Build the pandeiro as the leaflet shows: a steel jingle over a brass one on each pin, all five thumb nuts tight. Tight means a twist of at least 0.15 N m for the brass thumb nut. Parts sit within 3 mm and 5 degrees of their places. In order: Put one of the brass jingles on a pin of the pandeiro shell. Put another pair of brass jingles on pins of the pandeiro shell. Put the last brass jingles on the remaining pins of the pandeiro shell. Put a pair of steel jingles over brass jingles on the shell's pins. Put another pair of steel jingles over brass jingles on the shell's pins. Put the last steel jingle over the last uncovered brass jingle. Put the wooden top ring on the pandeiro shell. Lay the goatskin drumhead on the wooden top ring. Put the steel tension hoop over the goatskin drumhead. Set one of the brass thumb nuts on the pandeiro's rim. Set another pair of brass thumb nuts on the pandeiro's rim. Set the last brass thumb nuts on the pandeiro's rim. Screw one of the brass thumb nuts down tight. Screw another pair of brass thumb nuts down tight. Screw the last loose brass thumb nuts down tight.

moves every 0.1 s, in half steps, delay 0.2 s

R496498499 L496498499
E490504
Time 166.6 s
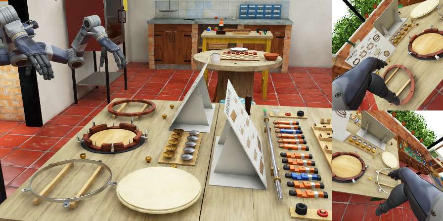C519 R377578582500600500588500453096t515488623i521606624m504606625r487607622l472604602e333571650 L426596700500600500411500547096t515512623i521394624m504394625r487393622l472396602e365597756

E468513
E443523
R498500498 E431527
E442523
hold
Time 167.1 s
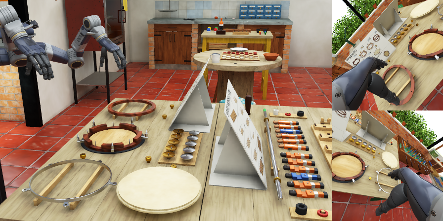C519 R377578582500600500589500453096t515488623i521606624m504606625r487607622l472604602e333571650 L426596700500600500411500547096t515512623i521394624m504394625r487393622l472396602e365597756

hold
hold
hold
L497498499
hold
hold
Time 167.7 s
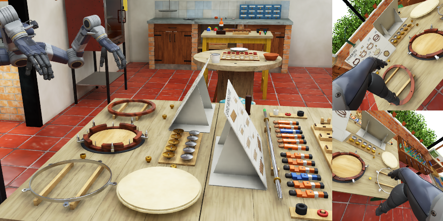C519 R377578582500600500589500453096t515488623i521606624m504606625r487607622l472604602e333571650 L426596700500600500411500547096t515512623i521394624m504394625r487393622l472396602e365597756

R497496499 L497494499
R497486499e500488500 L497486499e500488500
R496472500e500474500 L497472499e500474500
R496460500e500462500 L497458499e502462499
R496450500e501456497 L496448500e504454498
R497446499e503452496 L496446500e504452498
R497454499e501454497 L497454499e502456499
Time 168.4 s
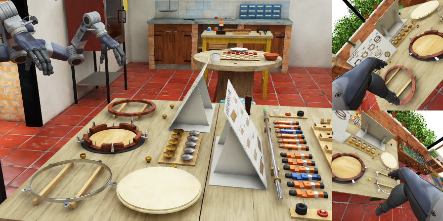C519 R377571583500600500589500453096t515488623i521606624m504606625r487607622l472604602e333563650 L426589700500600500412500547096t515512623i521394624m504394625r487393622l472396602e366589756

R497460499e500460500 L497458499e502460499
R497460499e500462500 L497458499e502460499
R496458497e502460499 L497458499e502460499
R495462498e500464500 L497462499e500462500
R495464498e500466500 L496462497e500464500
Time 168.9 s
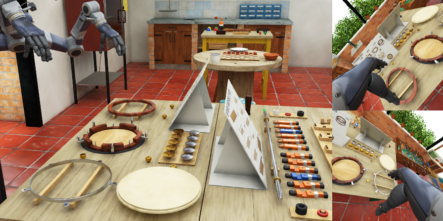C519 R377558582500600500589500453096t515488623i521606624m504606625r487607622l472604602e333552649 L426576700500600500411500547096t515512623i521394624m504394625r487393622l472396602e366577756

R497464499e500466500 L495462498e499464498
R497458499e500460500 L496458500e499460498
R497456499e500456500 L497456499e500458500
R496462500e500462500 L497460499e500462500
R496474500e499472503 L497472499e497472499
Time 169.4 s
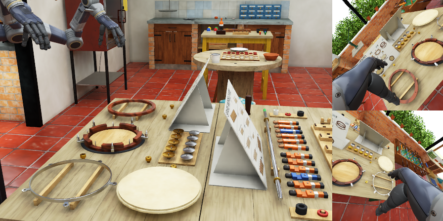C519 R377548582500600500588500453096t515488623i521606624m504606625r487607622l472604602e333541649 L426567700500600500412500547096t515512623i521394624m504394625r487393622l472396602e366567756

Le497486499
hold
hold
hold
R496496497
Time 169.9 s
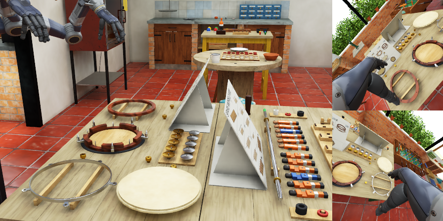C519 R377544583500600500589500454096t515488623i521606624m504606625r487607622l472604602e333537650 L426562700500600500411500547096t515512623i521394624m504394625r487393622l472396602e365563756

L495496498
Lr500501500
Li501500500m501500500r500518501l500505503
Li502500500r501548490l503533506
Li502500500m502500500r502563461l507560489
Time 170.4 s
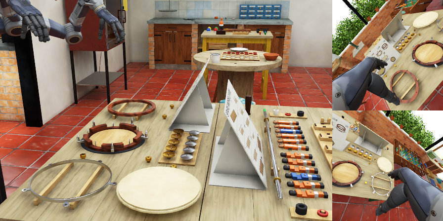C519 R377544582500600500588500453096t515488623i521606624m504606625r487607622l472604602e333537650 L426562700500600500411500547096t515512623i521394624m504394625r488394622l472396602e366563756

Lr502545449l507558460
Lr501518457l502531454
Li501500500l501506469
Lr501500493l501499491
Ll501500498
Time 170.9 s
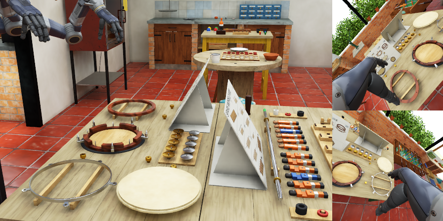C519 R377544582500600500589500453096t515488623i521606624m504606625r487607622l472604602e333537650 L426562700500600500411500547096t515512623i523394624m506394625r489459570l478462566e366563756

Rr500499500 Ll501500498
Ri501500500m501500500r500482501l500495503 Lr500500499
Ri502500500r501452490l503467506
Rm502500500r502437461l507440489
Ri502500500r502455449l507442460
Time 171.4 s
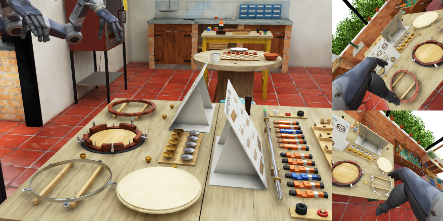C519 R377544582500600500589500453096t515488623i522605624m505606625r488585622l472595607e333537650 L426562700500600500411500547096t515512623i524395624m506394625r490460566l479461560e366563756

Rl502469454
Rr501498480l501494469
Rl501501491
Rr500500495l501501496
Rr500500498l501500498 B503500501
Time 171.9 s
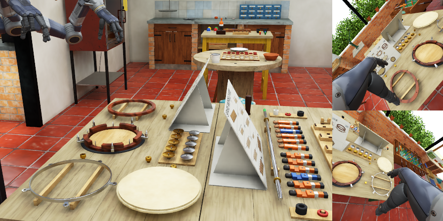C519 R377544582500600500589500453096t515488623i524605624m506606625r490540569l478539562e333537650 L426562700500600500411500547096t515512623i524395624m506394625r490460566l479461560e366563756

Rl500500498 B510499504
Rl500500499 B517499508
B524498512
B531498514
B538498517
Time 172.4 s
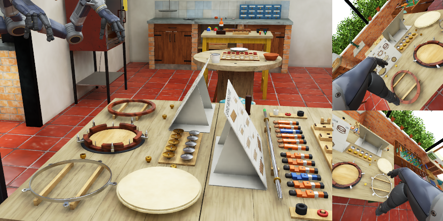C519 R384543581500600500589500455096t515488623i524605624m506606625r490540566l479539560e339537647 L430562700500600500410500545096t515512623i524395624m506394625r490460566l479461560e369563755

B543498519
B547497522
B550497524
B553497525
B556497525
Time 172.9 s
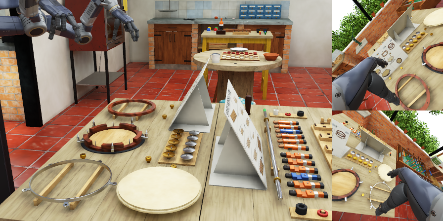C519 R415544578500600500593500463096t515488623i524605624m506606625r490540566l479539560e361537640 L450562700500600500407500537096t515512623i524395624m506394625r490460566l479461560e383563750

B557497526
B557497526
B556497525
B554497524
B550498523
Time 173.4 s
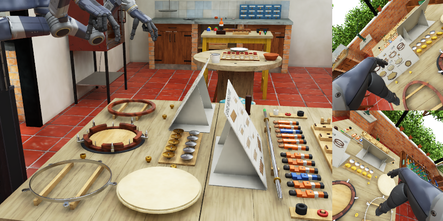C519 R447544576500600500596500472096t515488623i524605624m506606625r490540566l479539560e390537634 L471562701500600500404500528096t515512623i524395624m506394625r490460566l479461560e401563745

B546498522
B542498519
B536497517
B530498514
B524498511
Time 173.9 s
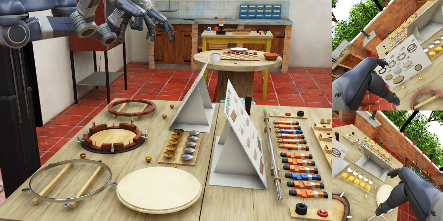C519 R476544579500600500598500480096t515488623i524605624m506606625r490540566l479539560e413537631 L490562705500600500402500520096t515512623i524395624m506394625r490460566l479461560e416563743

B517499507
B509499504
hold
hold
hold
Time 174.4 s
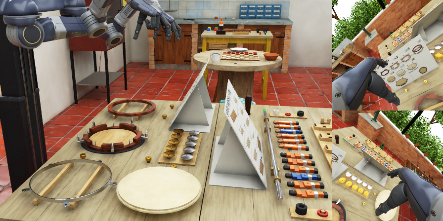C519 R483544579500600500598500482096t515488623i524605624m506606625r490540566l479539560e420537630 L495562706500600500402500518096t515512623i524395624m506394625r490460566l479461560e420563742

hold
hold
R505520505t500503501i500494501m500497500
R507540517t500511501i500485501m500488500 L498498498
R509560525t500512501i500486501m500488500
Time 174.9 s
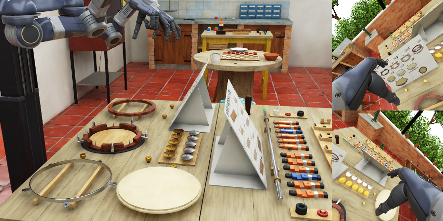C519 R483545579500600500598500482096t515488623i524604625m506606625r490540566l479539560e420538631 L495562706500600500402500519096t515512623i524395624m506394625r490460566l479461560e421563742

R512574530t500512500i500489500m500488500
R514584534t500511500i500491500m500488500e467558518
R517588536t500506500i500496500m500489500
R519590537t500507500i500496500m500495500
R519590537i500499500
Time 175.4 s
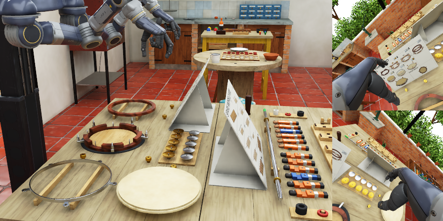C519 R487566588500600500598500482065t515506624i524585626m506586625r490540566l479539560e413553635 L494562706500600500402500518096t515512623i524395624m506394625r490460566l479461560e421563742

R517590537t500514499i499493499m500496499r500500498l500500498e466552504
R517590537t500503500i500499500m500498500r500500499l501500500e468546502
R517588537t500512499i500494499m500492499r500500498l500500499e471544497
R517588536t500495500i500502500m500501500r500500501l500500501
R517590536i500502500
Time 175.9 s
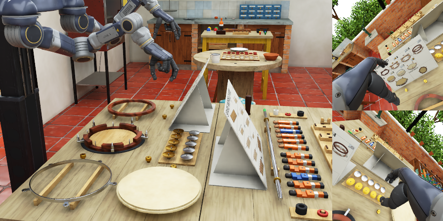C519 R493590599500600500598500482051t515516624i524581625m506581625r490540565l479539559e404567635 L494562706500600500402500518096t515512623i524395624m506394625r490460566l479461560e421563742

R519590537
R519590537
R517590537e490528488
R517588537e493524487
R517588537e499522484
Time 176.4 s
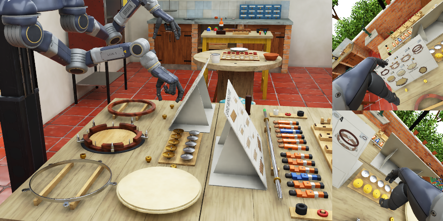C519 R499616610499600500598501481057t515511624i524583625m506583625r490540566l478539560e399578632 L495562706500600500402500518096t515512623i524395624m506394625r490460566l479461560e421563742

R519588537
R519586537
R520578539
R520566539
R517546536
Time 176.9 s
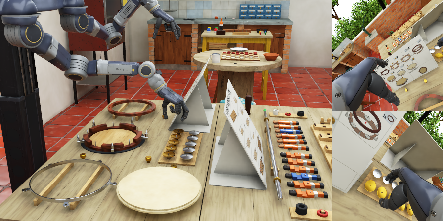C519 R505639621499600500598501481057t515511624i524583625m506583625r490540566l478539560e401583626 L494562706500600500402500518096t515512623i524395624m506394625r490460566l479461560e421563742

R513532526
R507514513
R500502502
hold
R496498499
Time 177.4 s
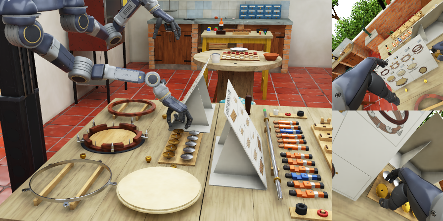C519 R508647627500600500598500481057t515511624i524583625m506583625r490540566l478539560e405584623 L494562706500600500402500518096t515512623i524395624m506394625r490460566l479461560e421563742

hold
hold
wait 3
R495496497
R495496495
hold
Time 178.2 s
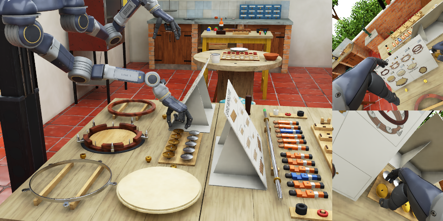C519 R508647627500600500598500482057t515511624i524583625m506583625r490540566l478539560e405584624 L494562706500600500402500518096t515512623i524395624m506394625r490460566l479461560e421563742

hold
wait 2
Re503514485
Re503526473
Re504528469
Re506526468
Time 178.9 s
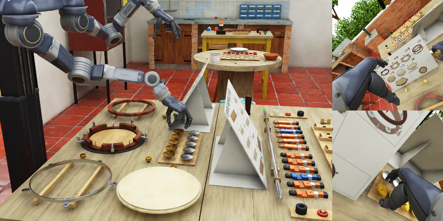C519 R508647626500600500598500482057t515511624i524583625m506583625r490540566l478539560e404587621 L494562706500600500402500518096t515512623i524395624m506394625r490460566l479461560e421563742

Re506524468
Re508522468
Re510518468
Re512516467
Re512514467
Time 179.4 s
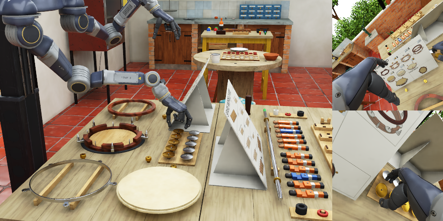C519 R508647626500600500598500481057t515511624i524583625m506583625r490540566l478539560e405594612 L494562706500600500402500519096t515512623i524395624m506394625r490460566l479461560e421563742

Re513512469
hold
hold
hold
R500512500500500498500
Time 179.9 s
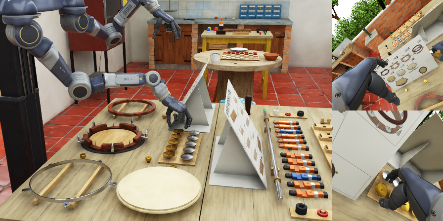C519 R508647626500600500598500482057t515511624i524583625m506583625r490540566l478539560e406596606 L495562706500600500402500518096t515512623i524395624m506394625r490460566l479461560e421563742

R502524500499498496500
R500528498
R498524498
R498514498
hold
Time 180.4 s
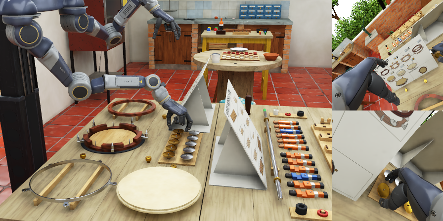C519 R508652626501600499598499482057t515511624i524583625m506583625r490540566l478539560e407597605 L494562706500600500402500518096t515512623i524395624m506394625r490460566l479461560e421563742

hold
Rt500505500i500496500m500496500
Rt500511500i500489500m500489500
Rt500505500i500498500m500499500r500500499
Ri500498500m500499500r500501500
Ri500499500m501500500
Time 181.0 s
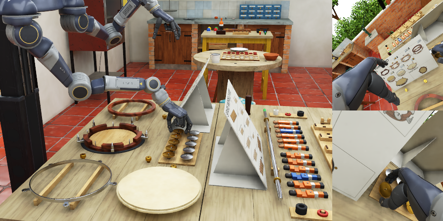C519 R508653626501600499598499482044t515517624i524576625m506576625r490540566l478539560e407597605 L494562706500600500402500518096t515512623i524395624m506394625r490460566l479461560e421563742

Rt500504500i500495500m500495500r500500499l501500499
Rt500509499i500494499m500494499r500500497l501500497
R498496498t501510499m500495499
R498486498t501510499i499494499m500495499r500500497
R496476501r500500497l501500498
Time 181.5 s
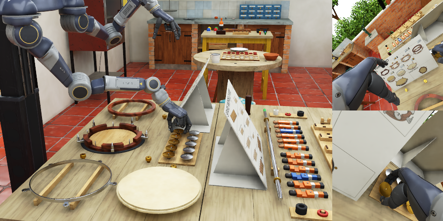C519 R508653626501600499598499482042t515518624i524575625m506575625r490540564l479539558e407597605 L494562706500600500402500518096t515512623i524395624m506394625r490460566l479461560e421563742

R492470500l501501498
R486470499500496500500r500500497l500500498
R475464499500490500500r500500497l500500498
R464458501500484500500
R443462502500478502500r500501497l500501498
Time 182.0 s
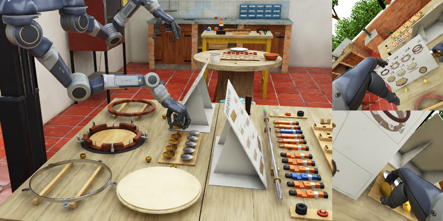C519 R507647627502600500599498485041t515518624i524575625m506574625r490540560l479540555e404599605 L494562706500600500402500518096t515512623i524395624m506394625r490460566l479461560e421563742

R425470504500474502500
R411482504500472502500
R405492504500470502500r499501499l500501499
R403500504500468502500
R407506505500470502500
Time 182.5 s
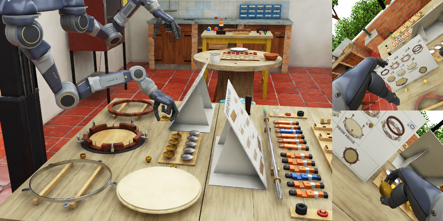C519 R488639628501600500600499507041t515518624i524575625m506574625r490541557l479540552e388608598 L494562706500600500402500519096t515512623i524395624m506394625r490460566l479461560e421563742

R415518504500480502500r500502499l500501499
R427526503
R447528502500498502500
R464526501
R480516502
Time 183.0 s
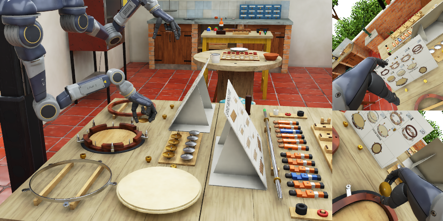C519 R466643629501600500597499525041t515518624i524575625m506574625r490543556l478542551e375613584 L494562706500600500402500519096t515512623i524395624m506394625r490460566l479461560e421563742

hold
hold
hold
hold
hold
hold
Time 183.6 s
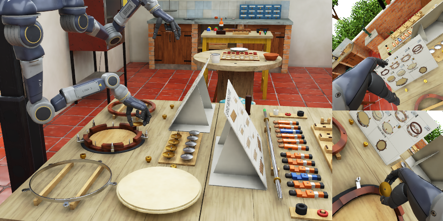C519 R463646630500600500597500525041t515518624i524575625m506574625r490543556l478542551e373614582 L494562706500600500402500518096t515512623i524395624m506394625r490460566l479461560e421563742

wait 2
R498506498
R497512496
R497512496
R498512498
R498518498
R498522498
